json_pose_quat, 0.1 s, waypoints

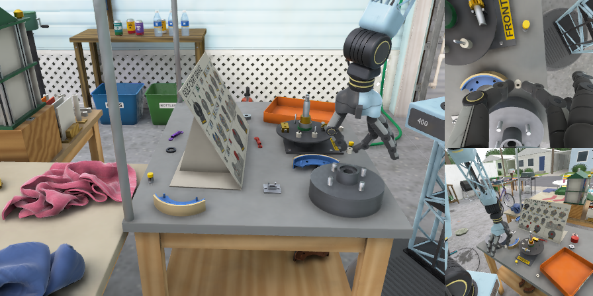R 426 -62 76, -9 -11 -99, -79 62 0, 13, tips 0 -21 175, 30 109 169, 0 15 177, -30 110 168. Base. Camera 1135 708 555, -35 -83 -44, -92 39 -1
{"arm": {"position": [0.426, -0.062, 0.076], "rotation": [0.064, 0.436, -0.897, 0.032], "gripper": 0.013, "thumb": [0.000, -0.021, 0.175], "index": [0.030, 0.109, 0.169], "middle": [0.000, 0.015, 0.177], "ring": [-0.030, 0.110, 0.168]}, "base": [0.000, 0.000, 0.000]}

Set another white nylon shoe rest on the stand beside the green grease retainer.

{"arm": {"position": [0.427, -0.083, 0.083], "rotation": [0.060, 0.540, -0.839, 0.038], "gripper": 0.000, "thumb": [0.000, -0.018, 0.174], "index": [0.030, 0.103, 0.172], "middle": [0.000, 0.011, 0.175], "ring": [-0.030, 0.104, 0.172]}, "base": [-0.001, 0.000, 0.000]}
